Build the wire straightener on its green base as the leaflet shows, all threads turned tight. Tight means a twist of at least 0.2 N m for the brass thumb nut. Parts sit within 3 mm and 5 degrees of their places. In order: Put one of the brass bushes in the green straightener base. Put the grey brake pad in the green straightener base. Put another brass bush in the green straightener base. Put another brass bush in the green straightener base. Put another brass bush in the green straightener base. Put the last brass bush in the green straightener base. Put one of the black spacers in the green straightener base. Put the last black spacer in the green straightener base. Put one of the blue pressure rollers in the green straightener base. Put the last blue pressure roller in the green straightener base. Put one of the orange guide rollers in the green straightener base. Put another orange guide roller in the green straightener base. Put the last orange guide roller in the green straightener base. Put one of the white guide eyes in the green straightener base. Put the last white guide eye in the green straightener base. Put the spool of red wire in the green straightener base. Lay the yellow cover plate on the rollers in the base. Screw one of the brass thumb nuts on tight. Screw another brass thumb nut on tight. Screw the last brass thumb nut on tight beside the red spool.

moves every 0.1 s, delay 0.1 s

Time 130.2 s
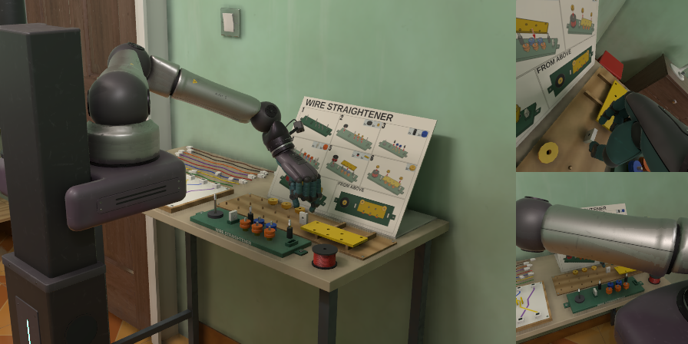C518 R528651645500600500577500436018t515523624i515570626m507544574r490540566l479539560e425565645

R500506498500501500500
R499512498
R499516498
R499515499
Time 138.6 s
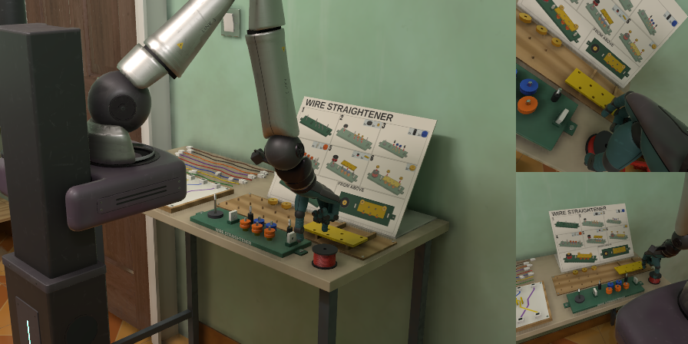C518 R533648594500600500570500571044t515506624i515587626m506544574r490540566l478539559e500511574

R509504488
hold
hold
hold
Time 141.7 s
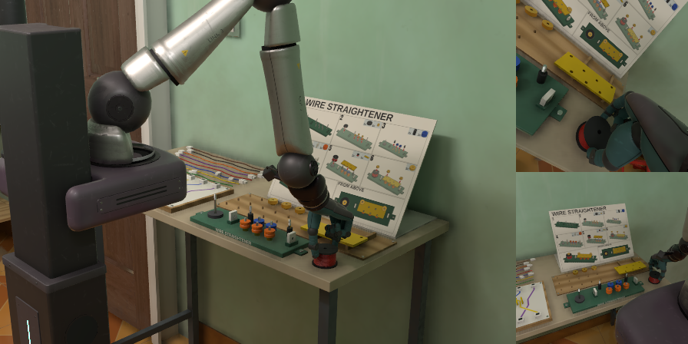C518 R537654590500600501570500572031t515514624i515579626m507544569r490540561l479539555e504516573

R479471520m500500497r500501497l500501498
R467469533
R458472543m500500497r500501498l500501498
R452477548
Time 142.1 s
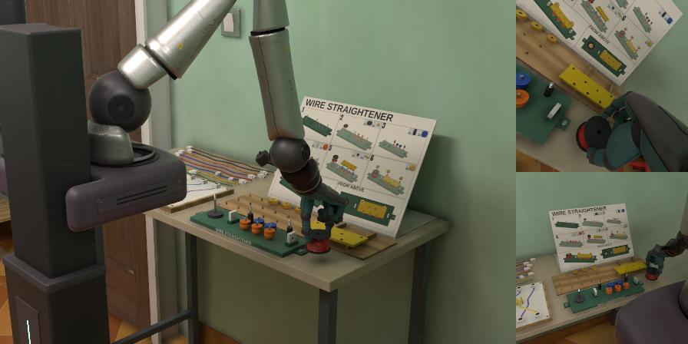C518 R530645597500600501570499572031t515514624i515579626m507544566r490541558l479540553e495507578

R449481550m500501498r499501498l500501498e457480543
R448484551
R448486551
R448488551r500502500
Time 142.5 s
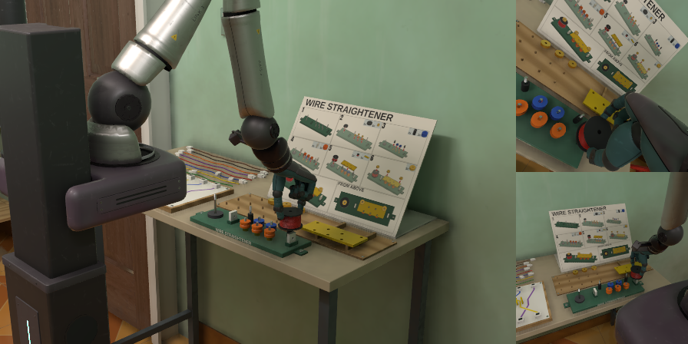C518 R514639613500600501570499572032t515514624i515579626m507545563r490542556l478541551e481501591

R448490551
R447491551
R447493552
R447494552
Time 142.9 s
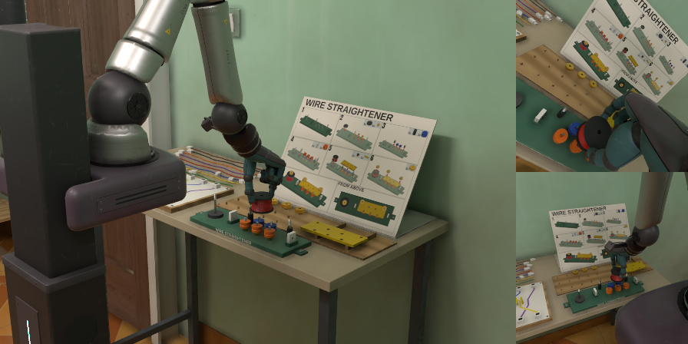C518 R498636630500600500570499572032t515514624i515579626m507545563r490543556l478541551e464498602

R448495552
R448496551
R453499546
R461501537
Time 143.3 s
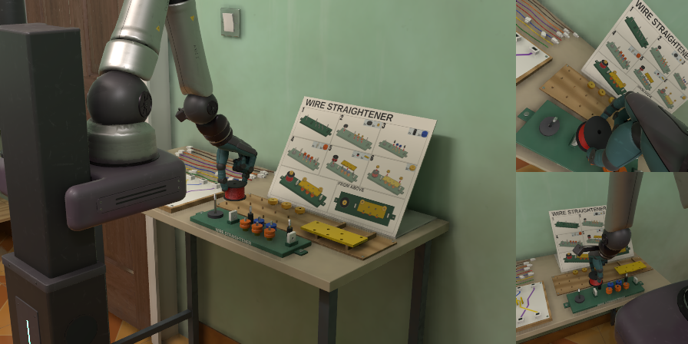C518 R481635646500600500570500572032t515514624i515579626m507545563r490543556l478541551e446499610

R473503525
hold
hold
R499499501500500500500
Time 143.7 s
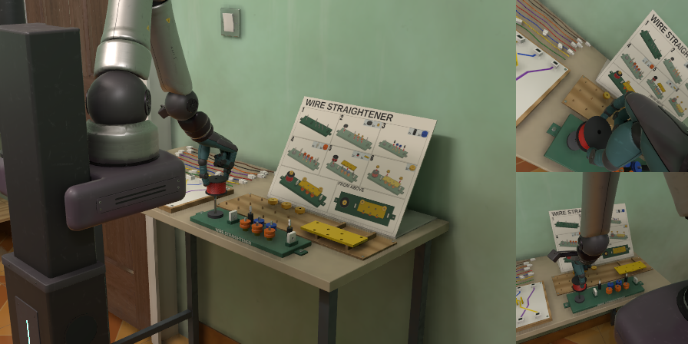C518 R473636654500600500570500572032t515514624i515579626m507545563r490543556l478541551e438501613

hold
hold
hold
R499500498
R499501497
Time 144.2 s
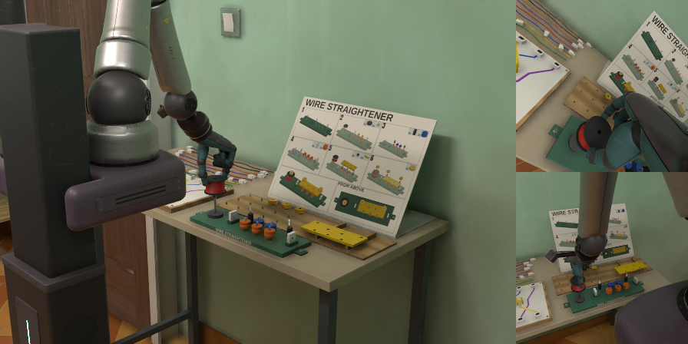C518 R473636655500600500570500572032t515514624i515579626m507545563r490543556l478541551e437501613

R499504497
R499506497
R500509498
R500510499
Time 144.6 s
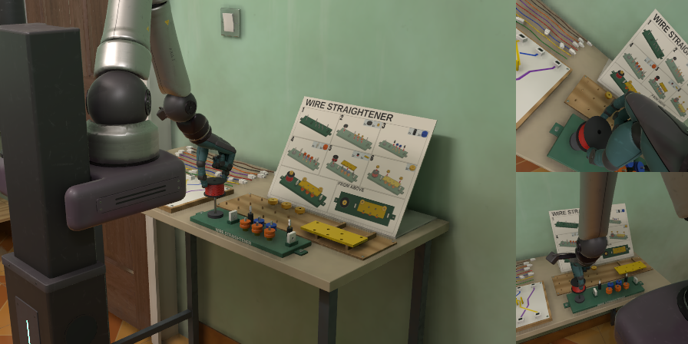C518 R472638654500600500570500572032t515514624i515579626m507545563r490543556l478541551e438502615

R500514499
R500518499
R500521499
R500522499
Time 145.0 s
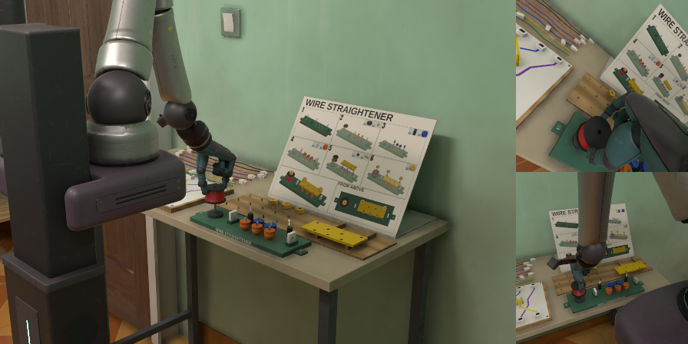C518 R473644654500600500570500572032t515514624i515579626m507545563r490543556l478541551e440506619

R500520499
R500517498
R500512498
R499506498
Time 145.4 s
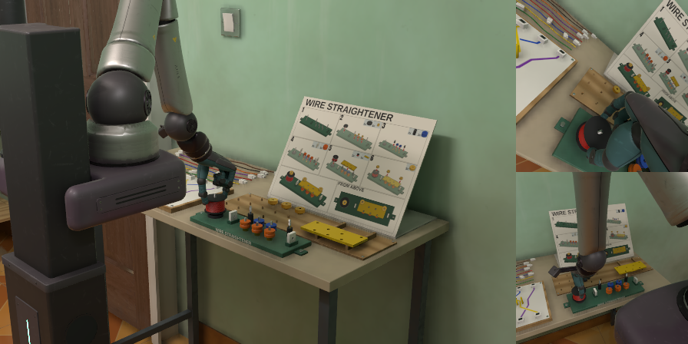C518 R472650654500600500570500572032t515514624i515579626m507545563r490543556l478541551e443512624

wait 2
Rt500512499i501489499
R500500499t500504500i500496500
Rt500499500i500501500
Rt500497500i500503500
Rt500495500i500505500
Rt500492500i500508500m500499505r500498503l500499504
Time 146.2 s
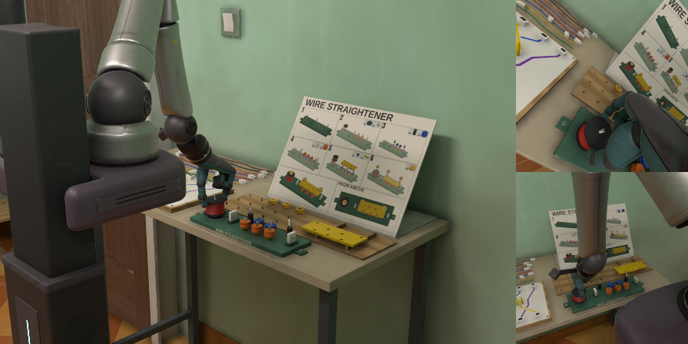C518 R472650654500600500570500572036t515512624i515581626m507545563r490543556l478541551e443512625

Rt500495500i500505500m500498507r500499503l500499503
Rm500499507r500498506l501498505
R500498499m500500506r500499504l500500503
R500490499r500500504l500500503
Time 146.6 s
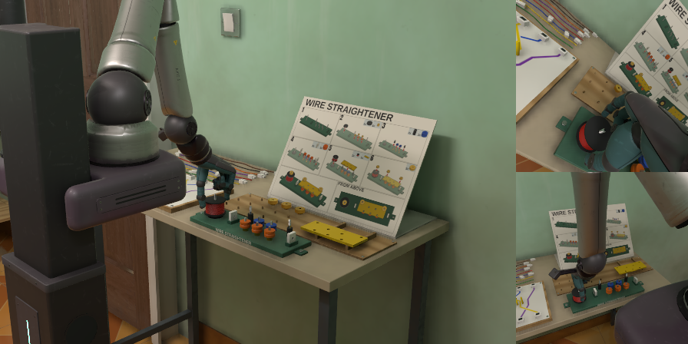C518 R472650654500600500570500572044t515506624i515587626m507543571r490541561l478540555e443512625

R500481499r500500502l500500503
R500475498m500500501r500500502l500500502
R500474498l501500501
R500481498r500499501l501500501
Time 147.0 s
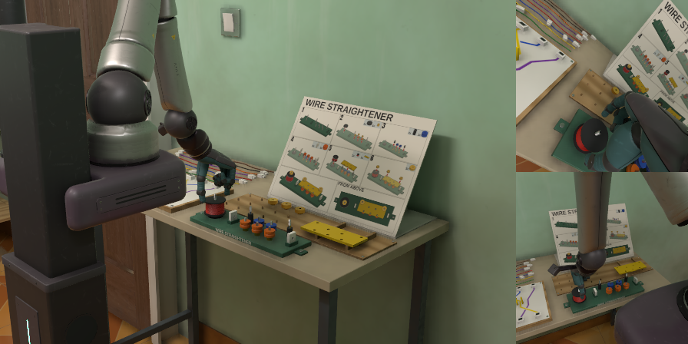C518 R472645654500600500570500572044t515506624i515587626m507543574r490541564l478540558e441507620

Rr500499501
R500495499r500499501l500499501
hold
hold
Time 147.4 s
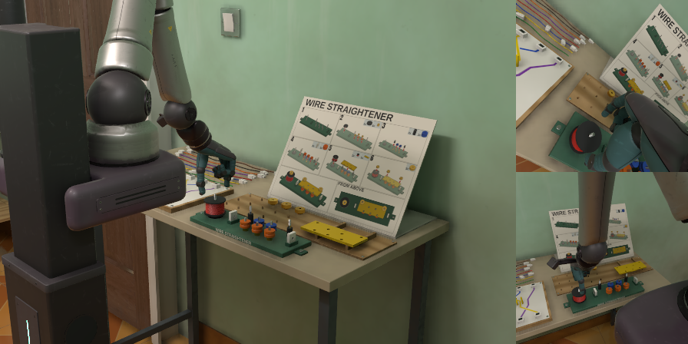C518 R472641654500600500570500572044t515506624i515587626m507543574r490540566l479539560e440504617

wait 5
R501499498
hold
hold
hold
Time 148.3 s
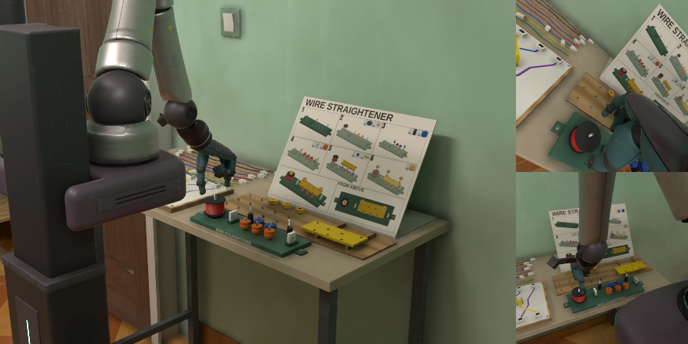C518 R473641654500600500570500572044t515506624i515587626m507543574r490540566l478539560e440504617

hold
Ri501501500m500500501
Rt500496501i502506501m499501512
Rt500489500i505511500m498513534
Rt501485499i506512499m499544547
Rt501486498i507512498m501557536
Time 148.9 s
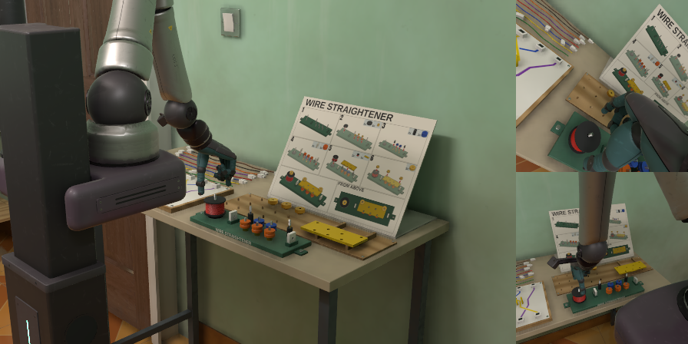C518 R473641654500600500570500572066t515496625i519598626m505557611r490540566l478539560e440504617

Rm502546515
Rt500497499m501525501
hold
hold
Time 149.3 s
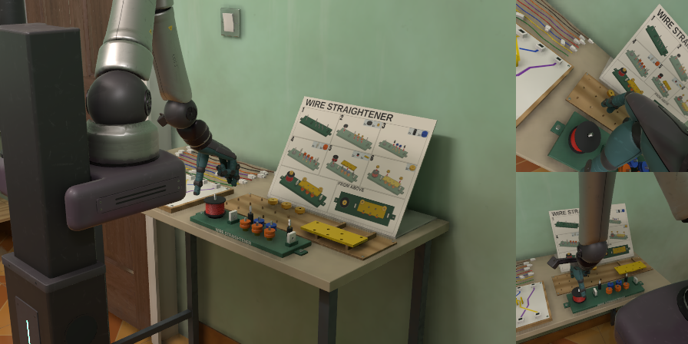C518 R473641654500600500570500572096t515488623i524606624m506606625r490540566l478539560e440504617

R510500494t500516501i500488501m500488500
R522500488t500517501
R540501480i500488500m500488500
R553501474i500496500
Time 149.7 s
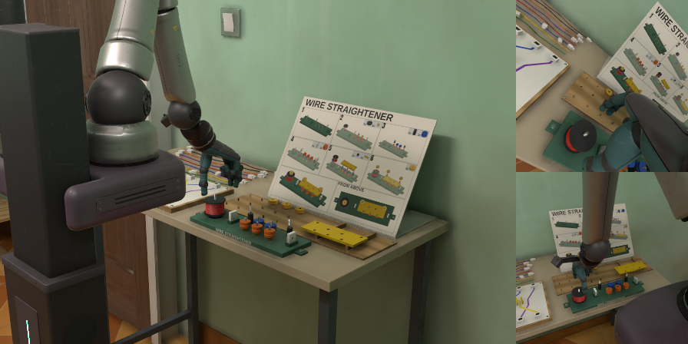C518 R478641652500600500570500572074t515504624i524593625m506594625r490540566l478539560e446504616

R561501470i500495500m500495500
R564502468m500496500
R565503467
R566503467
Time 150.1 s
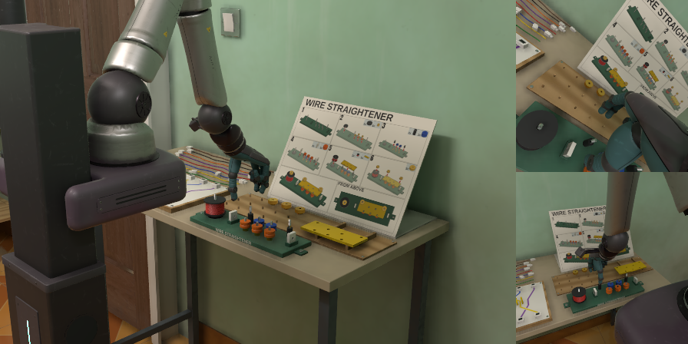C518 R498642643500600500570500572068t515505624i524588625m506589625r490540566l478539560e466505610

R566504466
R566505466
R566506466501499500500
R566507467
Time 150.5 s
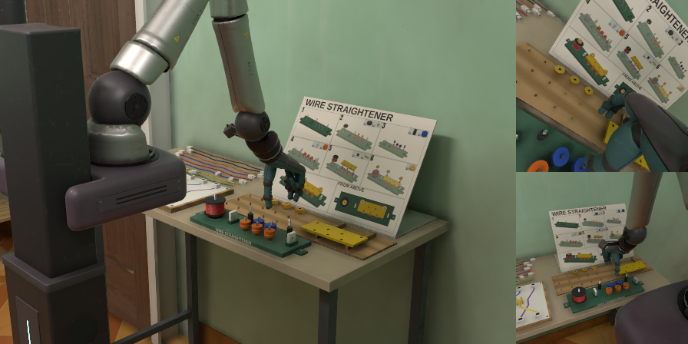C518 R519644633500600500570500572068t515505624i524588625m506588625r490540566l478539560e484507598

R566510467
R562512469e543521457
R551515474e535522467
R536516481e527520478
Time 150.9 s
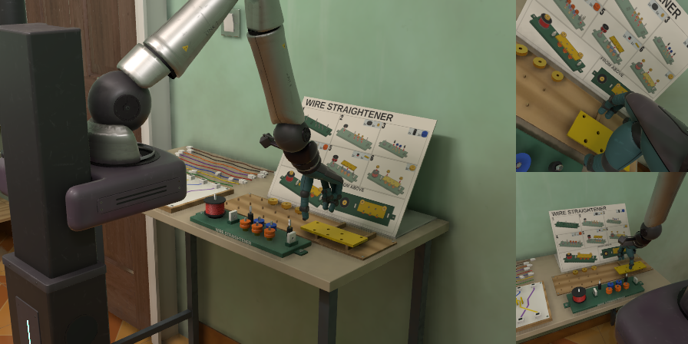C518 R539648624500600501569500572068t515505624i524588625m506588625r490540566l478539560e498513585

R521512488e517515488
Re509508495
hold
hold
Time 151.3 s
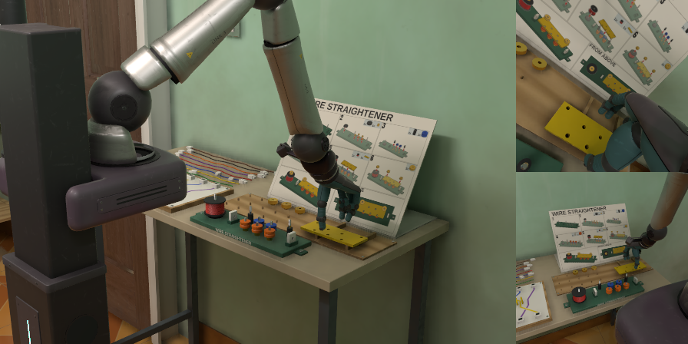C518 R544651621500600501569500572068t515505624i524588625m506588625r490540566l478539560e503517581

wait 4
R499499500
R498499501
hold
hold
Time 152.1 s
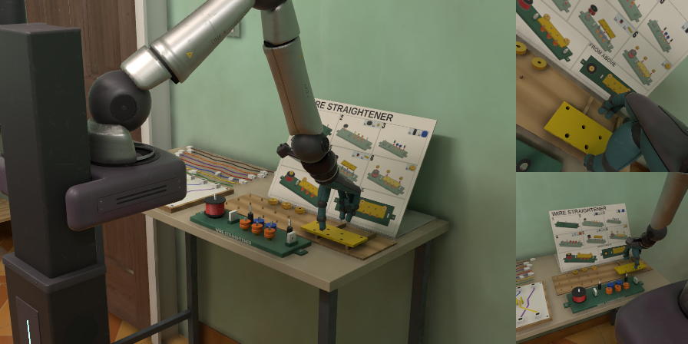C518 R544651621500600501569499572068t515505624i524588625m506588625r490540566l478539560e503517582

hold
hold
R499508499
R499515499
R499519499
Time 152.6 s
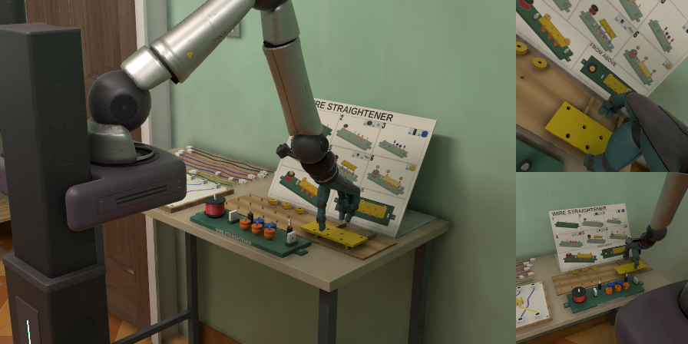C518 R544653621500600501569500572068t515505624i524588625m506588625r490540566l478539560e503518583

R500517500
R500512499
hold
R499502499
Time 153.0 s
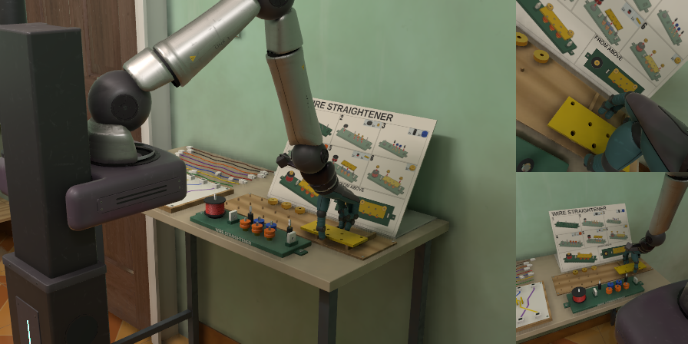C518 R544657621500600501569499572068t515505624i524588625m506588625r490540566l478539560e505522585

hold
hold
Rt500507500i500495500m500495500
hold
Ri500495500m500495500
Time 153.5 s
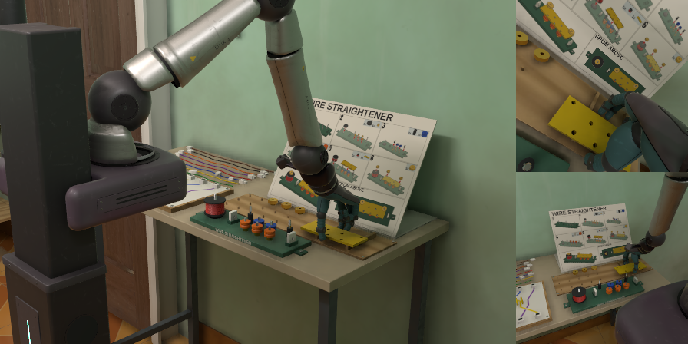C518 R544658621500600501569499572058t515511624i524584625m506584625r490540566l478539560e505522585

Rt500505500i500495500m500495500
Rt500505500i500495500m500495500
Rt500500501i500499500m500499500
Rt500506500i500498500m500498500l501500499
Rt501514499i499495500m500495499r500500497l501500497
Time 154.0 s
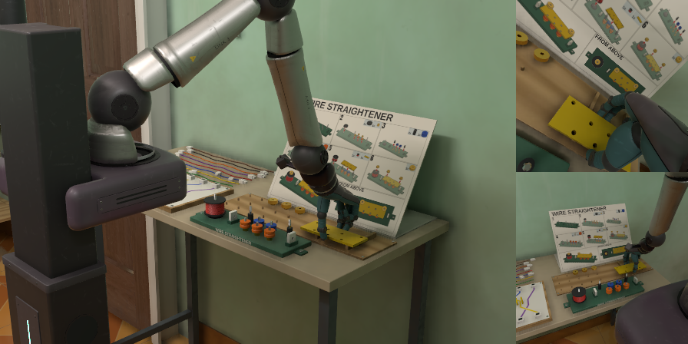C518 R544657621500600501569499572054t515511625i524581625m506581625r490540566l479539560e505522585

Rt501519497i499492499m500492498
Rr500500497l501500497
R500497499t501518497i499490499m500490498r500500497l501501497
R500493499
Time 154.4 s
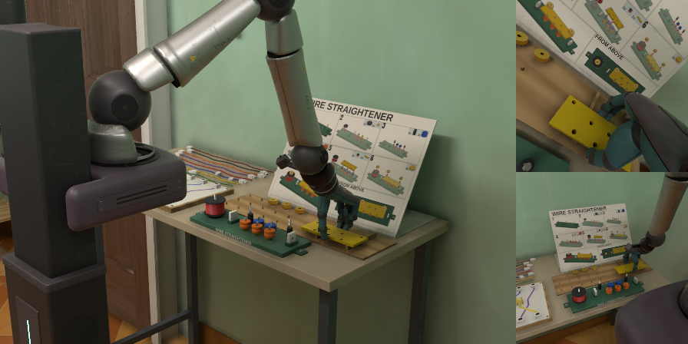C518 R544657621500600501569499572052t516514624i524581625m506581625r490540562l479539556e505522585

R495486500r500500497l500500498
R487478502r500501497l500500498
R473474504
R457473507
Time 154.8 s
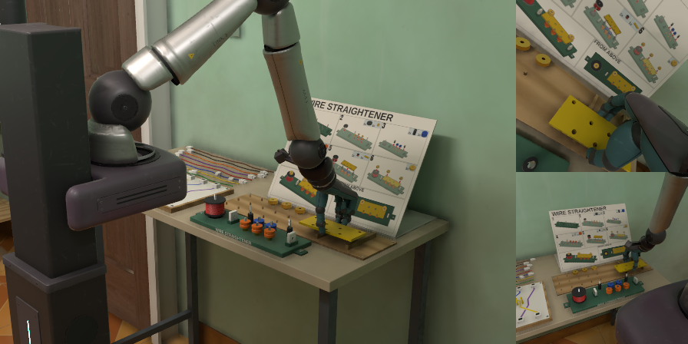C518 R541652622500600501569499572052t516514624i523581625m506581625r490540558l479540553e502517585

R443477509r500501498l500501499
R434482510
R431488510499501500500
R431493509t500518497r499501499l500501499
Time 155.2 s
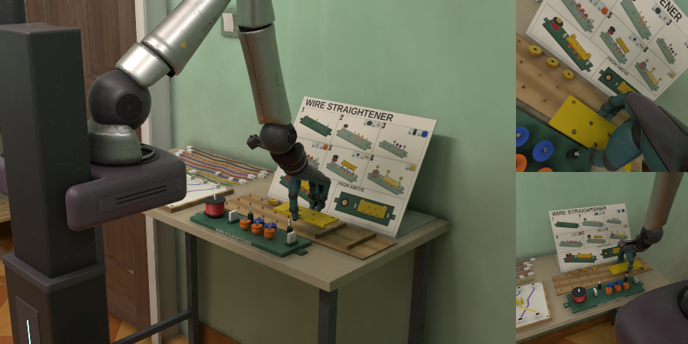C518 R522646625500600501569499572052t516514624i523581625m506581625r491541557l479541552e489509594

R438498508
R451503506
R468505503
R482504501
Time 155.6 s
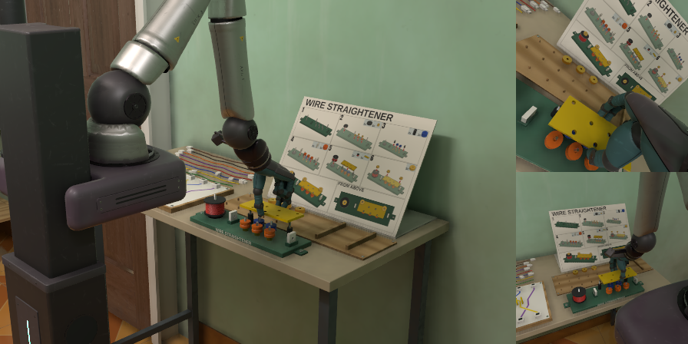C518 R505646627500600500570500572052t515514624i523581625m506581625r490542556l478542551e480507603

hold
hold
hold
hold
R499500499
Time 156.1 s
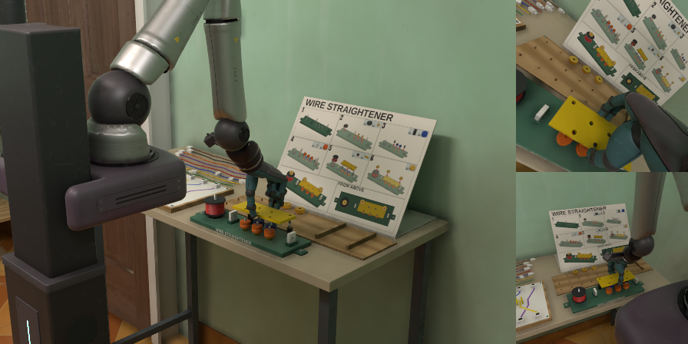C518 R503647627500600500570500572052t515514624i523581625m506581625r490542556l478542551e479508604

R499502499501501500500
R499504499
R499507499
R500509499
R500510499
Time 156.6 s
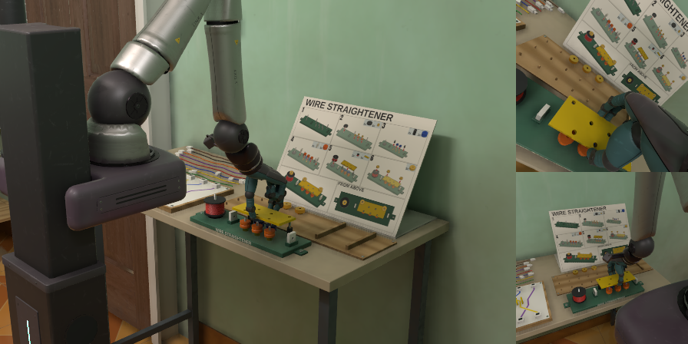C518 R503648627500600501570500571052t515514624i523581625m506581625r490542556l478542551e480510606

R500510499
R500510499
hold
hold
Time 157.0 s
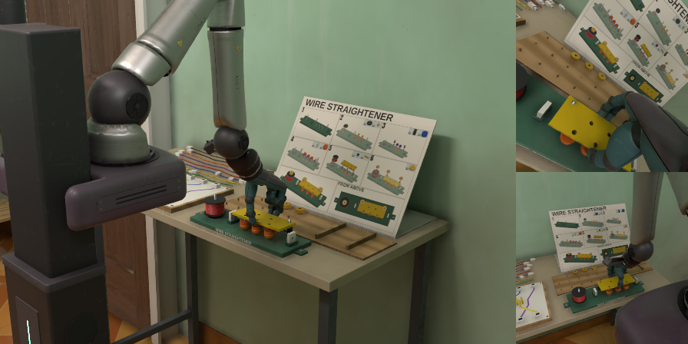C518 R503652627500600501570499571052t515514624i523581625m506581625r490542556l478542551e482513608

hold
hold
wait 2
R500500499
hold
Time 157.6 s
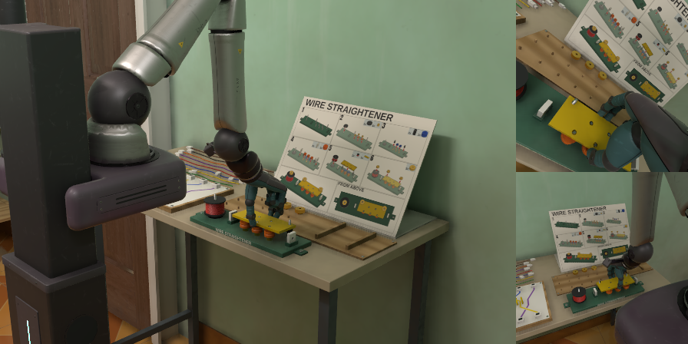C518 R503652627500600501570499571052t515514624i523581625m506581625r490542556l478542551e482513608

hold
Rt501509499i500495499m500495499
Rt500501500i500500501m500499500
Rt500498500i500502500m500502500
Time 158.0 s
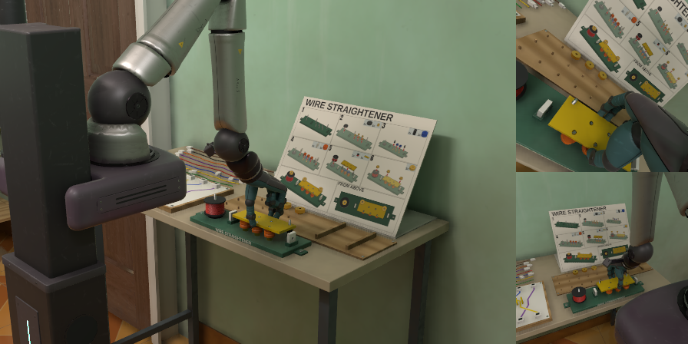C518 R503652627500600501570499571053t515513624i524581625m506581625r490542556l478542551e482513608

Rt500496500i500504500m500504500
Rt500492500i500507500m500508500r500499502l500499501
Rm500506500r500497503l500499504
Rt500496500i500503500m500503500r500499506l500499503
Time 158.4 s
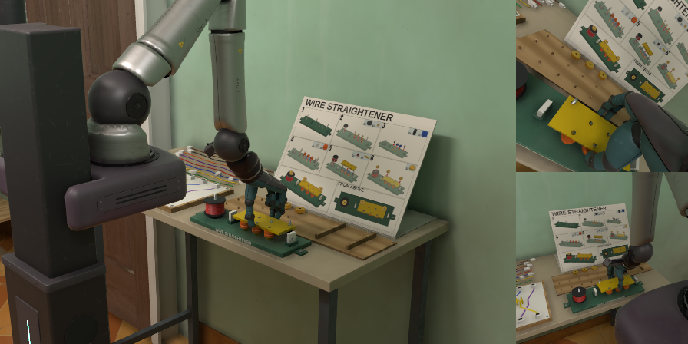C518 R503652627500600501570499571067t515506624i524588626m506588625r490540558l478541553e482513608

Rr500500504l501499505
R500495498t500501500r500499503
R500487498r500500502l501499504
R500480498r500500502
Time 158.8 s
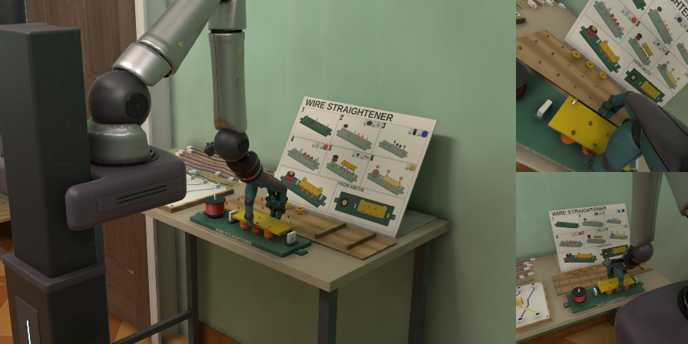C518 R503651627500600501570499571068t515505624i524588626m506589625r490539563l479539558e482512607

R500477499r500500502
R500480499r500500502
R500487499
hold
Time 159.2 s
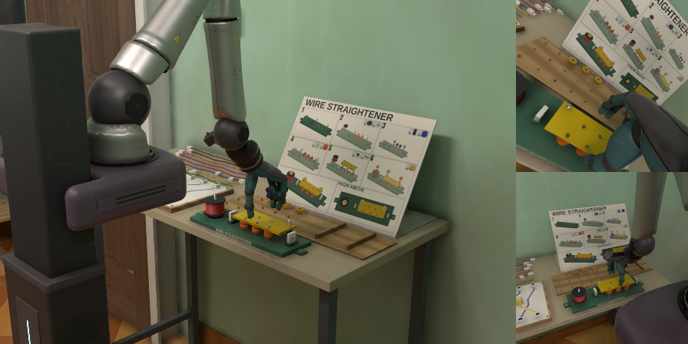C518 R503645627500600501570499571068t515505624i524588626m506589625r490540565l479539559e478506603

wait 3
R499499499
hold
hold
R505500507500496500500t500511500i500491500m500489500
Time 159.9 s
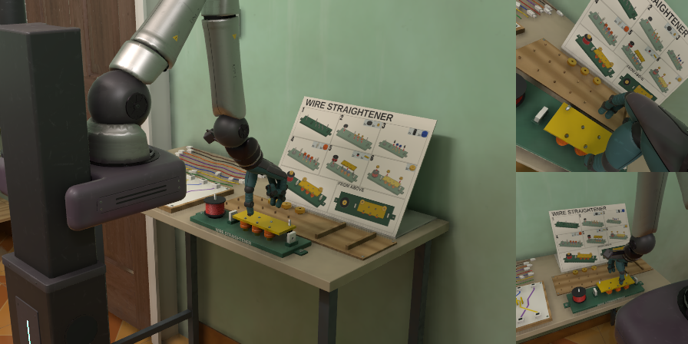C518 R503644627500600501570499571067t515506624i524588626m506588625r490540565l479539559e478506603

R512501516500491500500t500513500i500489500m500488500
R519502528500486500500t500512500i500489500m500488500
R525503535500482500500t500503500i500495500m500495500
R528504541500479500500t500502500i500495500m500496500
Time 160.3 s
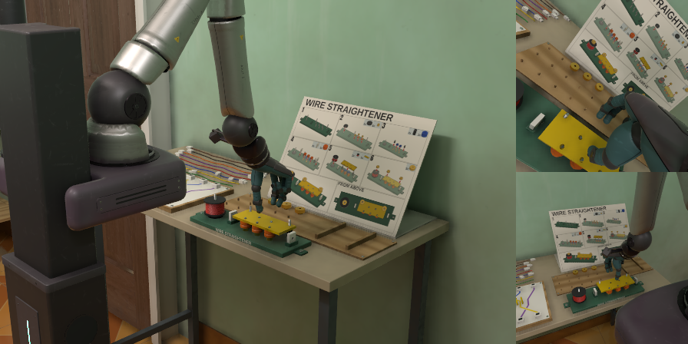C518 R508645635500600501561500579042t515518624i524576626m506575625r490540565l479539559e482507601

R530504543500478500500t500502500
R531505544500478500500t501500500i500498500m500499500
R531505544500478500500t500505499i500496499m500496499
R530507543500478500500t500502500i500499500m500499500
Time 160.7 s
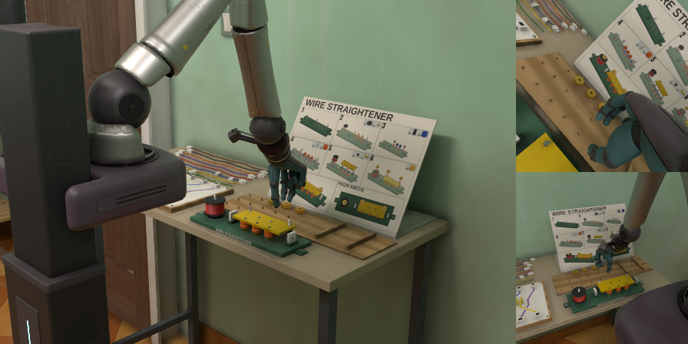C518 R518648651499600499537501593035t515521624i524571625m506572625r490540565l479539559e494513594

R529507541501479499500t500505499i500497499m500498499
R527507534501483499500t500500501i500501500m500501500
R523506526502487499500
R516504515501492499500
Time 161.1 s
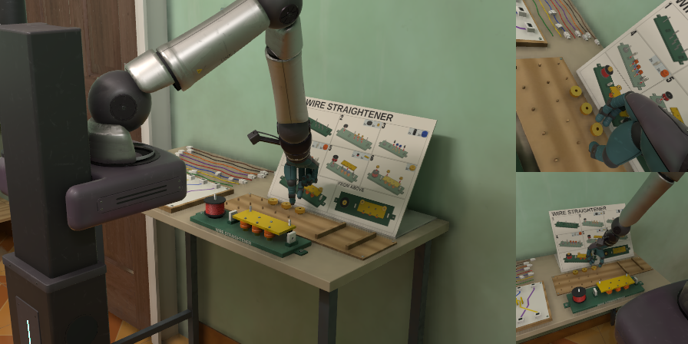C518 R524650661499600499520501598034t515522625i524572625m506572625r490540565l479539559e512530578

Rt500499500
R503500503
hold
hold
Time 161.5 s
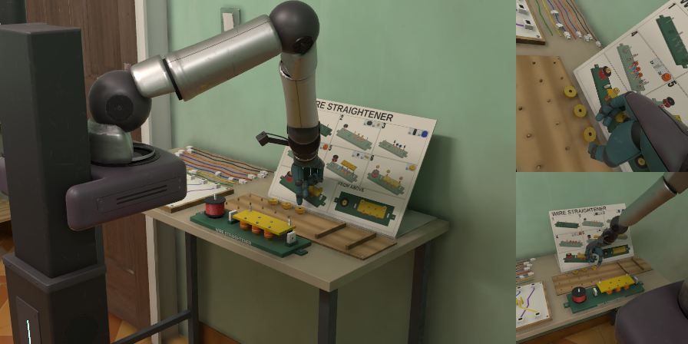C518 R527651663500600499516501599036t515521625i524572625m506572625r490540565l479539559e516537574

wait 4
R498499500
hold
hold
hold
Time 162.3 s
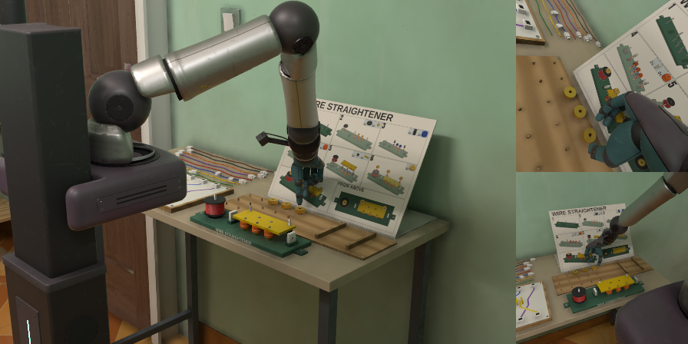C518 R527651663500600500516500599036t515521625i524572625m506572625r490540565l479539559e516536574

hold
R499506499
R499513499
R498518499
R499518499
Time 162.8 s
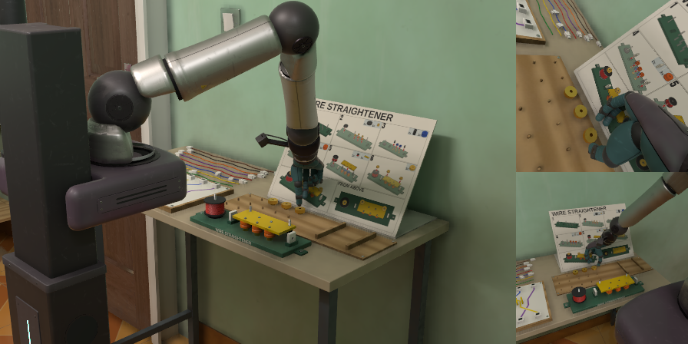C518 R527653663500600500516500599036t515521625i524572625m506572625r490540565l479539559e516538576

R499516499
R499513499
R499509499
hold
